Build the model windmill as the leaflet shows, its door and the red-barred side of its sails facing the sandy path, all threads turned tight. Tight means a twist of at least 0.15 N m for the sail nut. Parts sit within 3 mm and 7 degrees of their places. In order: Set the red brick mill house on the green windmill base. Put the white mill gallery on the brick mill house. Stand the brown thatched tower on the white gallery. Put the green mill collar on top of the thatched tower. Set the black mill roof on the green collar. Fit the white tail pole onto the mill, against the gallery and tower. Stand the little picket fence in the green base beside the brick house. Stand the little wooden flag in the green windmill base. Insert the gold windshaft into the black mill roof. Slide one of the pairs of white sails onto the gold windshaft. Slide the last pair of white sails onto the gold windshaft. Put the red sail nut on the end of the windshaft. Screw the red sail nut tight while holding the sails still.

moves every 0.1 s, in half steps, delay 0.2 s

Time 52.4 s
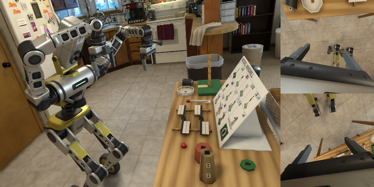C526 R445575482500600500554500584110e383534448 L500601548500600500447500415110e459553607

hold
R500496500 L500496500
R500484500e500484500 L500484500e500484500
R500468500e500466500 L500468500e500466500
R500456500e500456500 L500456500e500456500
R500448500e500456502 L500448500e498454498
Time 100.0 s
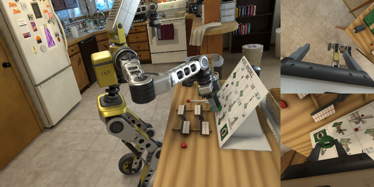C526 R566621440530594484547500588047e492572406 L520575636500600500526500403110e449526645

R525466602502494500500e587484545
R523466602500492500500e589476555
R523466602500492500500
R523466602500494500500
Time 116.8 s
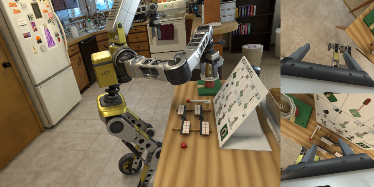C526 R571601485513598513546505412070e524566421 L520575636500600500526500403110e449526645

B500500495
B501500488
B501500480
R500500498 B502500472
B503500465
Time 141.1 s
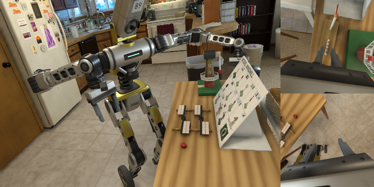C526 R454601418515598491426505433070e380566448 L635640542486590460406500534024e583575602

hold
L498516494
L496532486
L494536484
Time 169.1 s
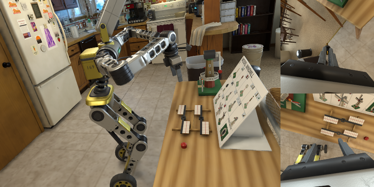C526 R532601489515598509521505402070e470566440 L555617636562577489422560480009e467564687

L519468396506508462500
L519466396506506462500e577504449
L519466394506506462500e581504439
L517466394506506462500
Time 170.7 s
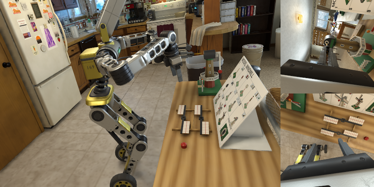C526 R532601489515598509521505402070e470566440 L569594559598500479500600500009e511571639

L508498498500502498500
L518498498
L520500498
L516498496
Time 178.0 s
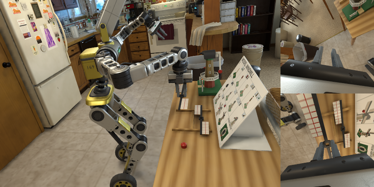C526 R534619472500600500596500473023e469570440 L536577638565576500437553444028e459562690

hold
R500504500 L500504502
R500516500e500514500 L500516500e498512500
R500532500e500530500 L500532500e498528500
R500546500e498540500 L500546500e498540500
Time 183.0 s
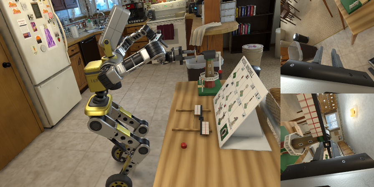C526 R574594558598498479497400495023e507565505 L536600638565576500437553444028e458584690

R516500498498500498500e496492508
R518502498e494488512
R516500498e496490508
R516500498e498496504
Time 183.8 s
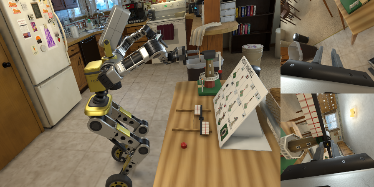C526 R580594557598497479496400496023e507563507 L536600638565576500437553444028e458585690

R516502498
R514504498
R508506498
hold
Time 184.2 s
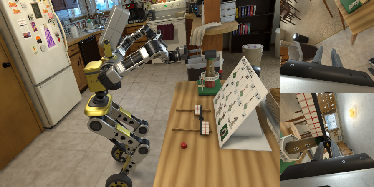C526 R583593556598496479495400496023e507564507 L536599638565576500437554444028e458585690

hold
R506506498500500502519
hold
hold
hold
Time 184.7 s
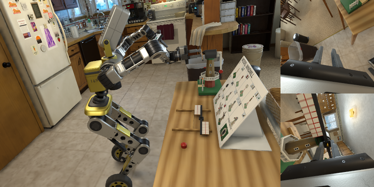C526 R583594556598496479495400496034e507564507 L536600638565576500437554444028e458585690

R496500502
R476502504
R454502501500500504500
R448502477502500514500
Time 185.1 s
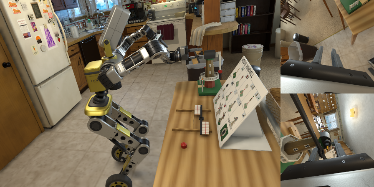C526 R583594556598497479496400496042e507564507 L536600638565576500437553444028e458585690

R447506447506500526500
R449510431508500534500
R451512427506500536500
R457516424506502538500
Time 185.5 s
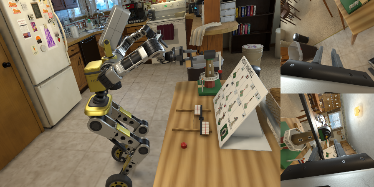C526 R574595553598504480503400495042e505560499 L536600638565576500436553444028e458585690

R463524422508502538500
R473532424508500538500e461502414
R481540424508500538500e461510420
R489548424506502538500e465520426
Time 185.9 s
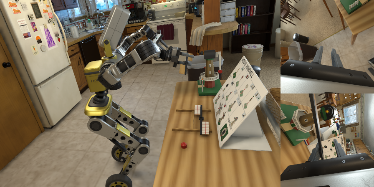C526 R564598537593531480529405489042e497558479 L536600638565576500436553444028e458585690

R495554424506502538500e467528434
R499556426508500538500e467530440
R499554426508500536500
R497554424506500536500
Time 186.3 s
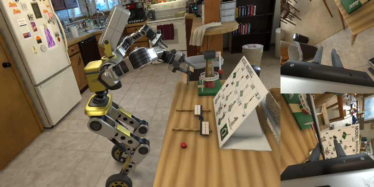C526 R560609519578560483557420482042e489562463 L536600638565576500436553444028e458584690

R495554424506500538500
R495554424506502538500
R495552426508502536500
R495550426508500536500
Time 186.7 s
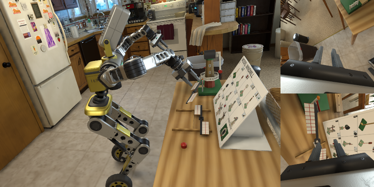C526 R559619505561578487575437478042e482569453 L536600638565576500437553444028e458584690

R495550426506500536500
R495550426506500536500
R495550426506500536500e512514504
R493548428506500536500
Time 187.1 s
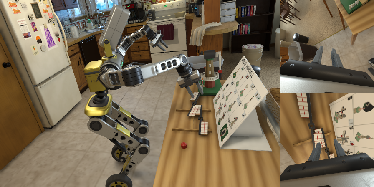C526 R557630488538592493589462474042e480575448 L536600638565576500436553444028e458584690

R493544434504500534500
R495534448504500526500
R498522464502500518500
R500510482
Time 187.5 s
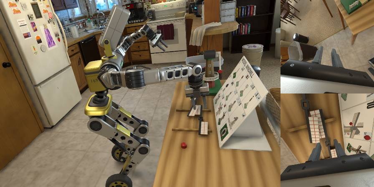C526 R556642471508600499596492473042e483579449 L536600638565576500437553444028e458584690

R500504494500500502500
hold
hold
hold
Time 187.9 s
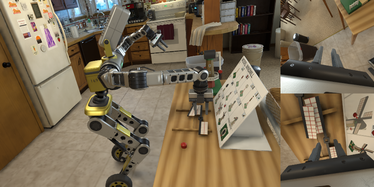C526 R555645466500600500596500473042e485580451 L536600638565576500437553444028e458584690

R500498520500504498500
R498498542500508496500
R499498566500512492500
R499498584500514490500
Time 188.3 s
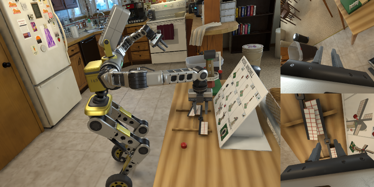C526 R555645469501600501596499471042e485580451 L536600638565576500437553444028e458584690

R499498592498516490500
R497498594498516490500e522478528
R497498590500514492500
R497498582502514492500
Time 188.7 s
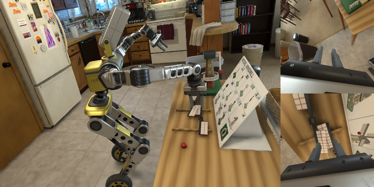C526 R555645484507600499592493462042e487579453 L536600638565576500437553444028e458584690

R499500564500512494500
R498500544500508496500
R500498522
R500500508
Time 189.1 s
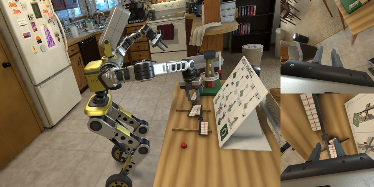C526 R555645502513599497587488453042e493575459 L536600638565576500437553444028e458584690

R500500500
hold
R500500500500500498500
R500500500
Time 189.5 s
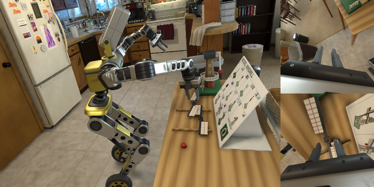C526 R555645505513599497586487451042e494575461 L536600638565576500437553444028e458584690

hold
hold
R502516500500500504500
R504530500500500506500
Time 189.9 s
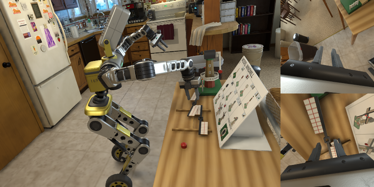C526 R555645505514599497586486451042e493575460 L536600638565576500437553444028e458584690

R504536500
R504530500500500502500
R504518500
R502508500
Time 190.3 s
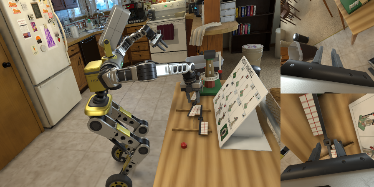C526 R556651504511599498587489451042e495577462 L536600638565576500437553444028e458584690

hold
hold
R500500500500500500470
hold
hold
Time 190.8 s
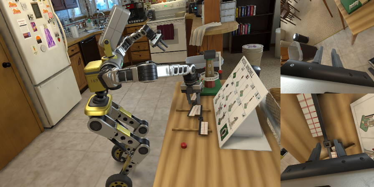C526 R556652505511599498587489451042e496578462 L536600638565576500437553444028e458584690

hold
hold
hold
R500478502500500498500
R502456508498498494500
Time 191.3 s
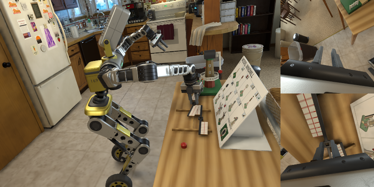C526 R556652505511599498587489451023e496578462 L536600638565576500437553444028e458584690

R508452522496498482500
R512458538492496472500
R513460546490496466500e500464518
R515458548492496464500e500462522
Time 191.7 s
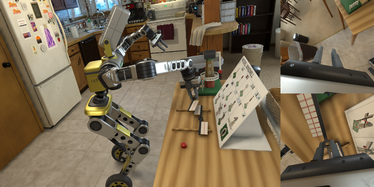C526 R557644508520598495586480453023e495575462 L536600638565576500437553444028e458584690

R515456548492496462500e502466524
R515454548492496462500
R513454548490496464500
R513454550490496464500
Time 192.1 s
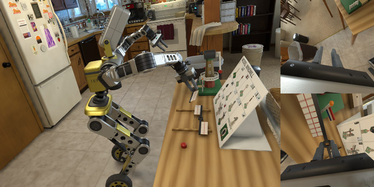C526 R561635518546588489578454458023e495567467 L536600638565576500437553444028e458584690

R515454550490496462500
R513452548490496462500
R513454548490496464500
R513452550490496464500
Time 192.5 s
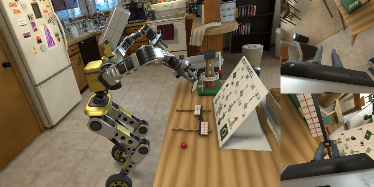C526 R563626527566573484565433464023e497562475 L536600638565576500437553444028e458584690

R511452550490498464500
R509452548488498462500
R511450548488498462500e507482566
R511450548488498464500
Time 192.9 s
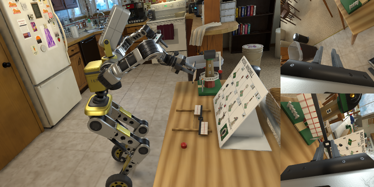C526 R566614539585548480542414473023e500558486 L536600638565576500437553444028e458584690

R509450550488500464500
R507450550490500464500
R507454548490498464500
R508456542490498468500
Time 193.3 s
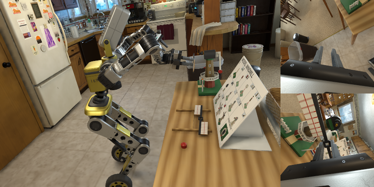C526 R568604549594524478520404481023e502555500 L536600638565576500437553444028e458584690

R514468530492498476500
R520480514494500486500
R516492504498500494500
R506498502
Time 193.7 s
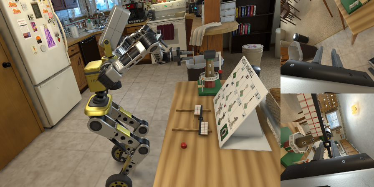C526 R571595558598499478496401489023e503556511 L536600638565576500437553444028e458584690

hold
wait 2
R508500500500500502500
R514500498
R518500498500500502500
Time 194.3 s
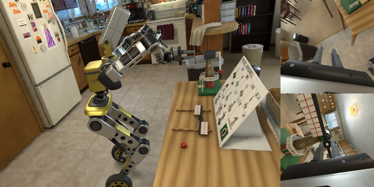C526 R573594558598497478495401490023e503556512 L536600638565576500437553444028e458584690

R518500498
R516500496
R514500496
R510500498
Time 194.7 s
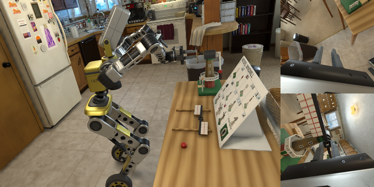C526 R576594558598499478496401490023e503557512 L536600638565576500437553444028e458584690

hold
hold
hold
hold
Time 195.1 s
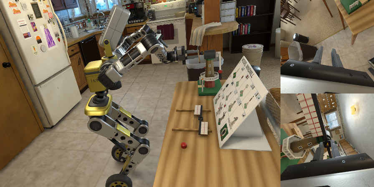C526 R578594557598499478496401490023e504557511 L536600638565576500437553444028e458584690

R500498502
hold
R506498500
R512498498
R516500496
R516500496
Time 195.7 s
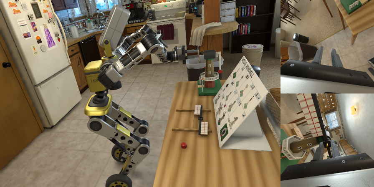C526 R579594557598499478496401490023e504557511 L536600638565576500437553444028e458584690

R514500496
R512500498
R508500498
hold
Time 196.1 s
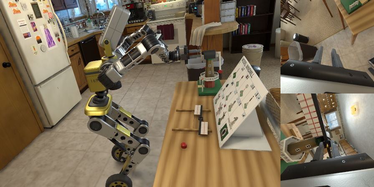C526 R583594556598499478496401490023e504558511 L536600638565576500437553444028e458584690

hold
R500500500500502500519
hold
hold
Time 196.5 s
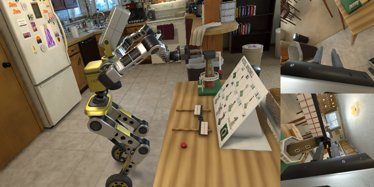C526 R583594556598499478496401490023e504559511 L536600638565576500437553444028e458584690

hold
R496500502
R476500504
R456500502500498504500
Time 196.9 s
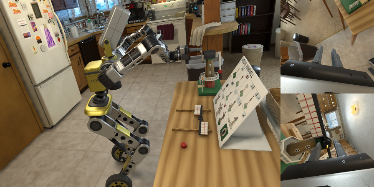C526 R583594556597499477496401490042e504559511 L536600638565576500437553444028e458584690

R448504477502500516500e484468468
R447508449506500526500
R449510433506500532500
R451512425506500536500
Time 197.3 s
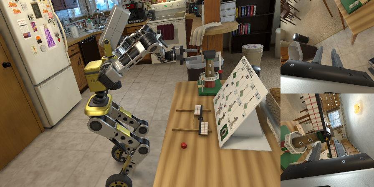C526 R574595554597507478504401489042e502555508 L536600638565576500436553444028e458584690

R457516422508500538500
R463524422508500538500
R473532422506502538500
R481540424506502538500e465510420
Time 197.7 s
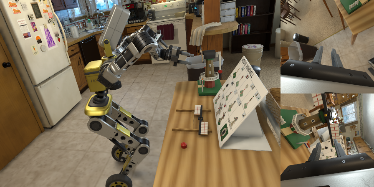C526 R563598538592533480530406483042e496549488 L536600638565576500436553444028e458584690

R489548424506500536500e467518426
R493554424508500536500e471528428
R497556424508500538500e473532436
R497556424506500538500
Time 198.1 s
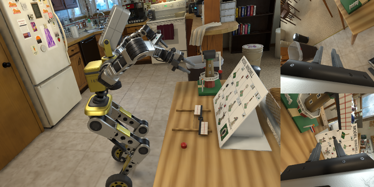C526 R559607521580558482554419478042e488552471 L536600638565576500436553444028e458584690

R497554426506500536500e479546444
R497554426508500536500e483554448
R495554424506500536500
R495552424506500536500
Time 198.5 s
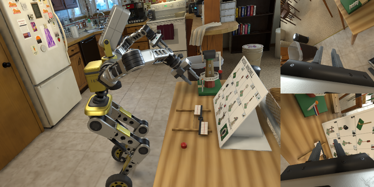C526 R558617507563576486572436474042e482560457 L536600638565576500436553444028e458584690

R495552426506500536500
R495552426506498536500
R493550424506498536500
R493548424506500536500
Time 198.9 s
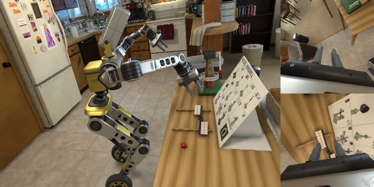C526 R557631488537593492588462470042e479569450 L536600638565576500437553444028e458584690

R493548428506500536500
R495544434506500534500
R495534448504500526500
R498522464502500516500
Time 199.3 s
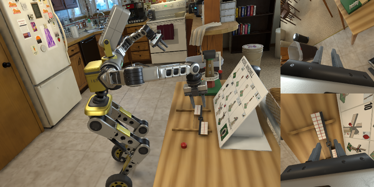C526 R555640474514599497594486469042e481575449 L536600638565576500437553444028e458584690

R500510482502500508500
R500504494
hold
R500500500
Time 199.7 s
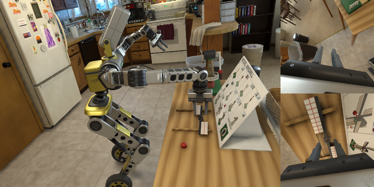C526 R555645466500600501595501469042e485578451 L536600638565576500437553444028e458584690

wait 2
R500516500498498500500
R500532500
R500536500
R500530502
